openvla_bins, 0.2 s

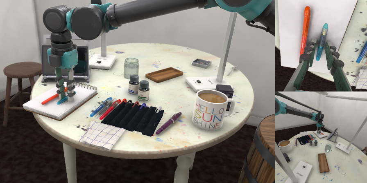R -245 11 847, -5 89 45, 92 22 -33, 23. Camera 432, 5 -90 -44

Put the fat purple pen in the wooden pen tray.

128 125 126 128 128 128 50
